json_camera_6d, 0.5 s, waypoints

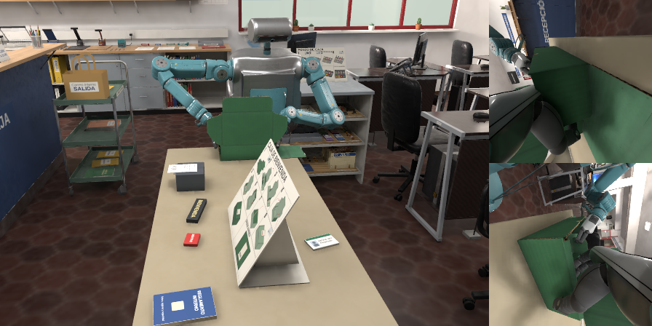R -101 -85 1899, 16 95 -26, 99 -14 10, 54, tips 15 11 125, 21 81 125, 4 79 125. L 129 -62 1922, 7 88 -48, 100 -4 8, 0, tips 17 -35 107, 20 -49 106, 7 -47 66. Base. Camera 715, 0 -92 -39
{"right": {"position": [-0.101, -0.085, 1.899], "rotation": [-0.063, 0.270, 0.961, 0.985, -0.135, 0.103], "gripper": 0.054, "thumb": [0.015, 0.011, 0.125], "index": [0.021, 0.081, 0.125], "middle": [0.004, 0.079, 0.125]}, "left": {"position": [0.129, -0.062, 1.922], "rotation": [-0.048, 0.481, 0.876, 0.996, -0.041, 0.076], "gripper": 0.000, "thumb": [0.017, -0.035, 0.107], "index": [0.020, -0.049, 0.106], "middle": [0.007, -0.047, 0.066]}, "base": [0.000, 0.000, 0.000]}

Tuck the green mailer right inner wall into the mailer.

{"right": {"position": [-0.105, -0.070, 1.901], "rotation": [-0.068, 0.359, 0.931, 0.995, -0.046, 0.091], "gripper": 0.044, "thumb": [0.015, 0.016, 0.124], "index": [0.021, 0.077, 0.125], "middle": [0.004, 0.078, 0.126]}, "left": {"position": [0.129, -0.057, 1.926], "rotation": [-0.046, 0.490, 0.870, 0.996, -0.044, 0.078], "gripper": 0.000, "thumb": [0.020, -0.055, 0.094], "index": [0.023, -0.034, 0.096], "middle": [0.007, -0.046, 0.065]}, "base": [0.000, 0.000, 0.000]}
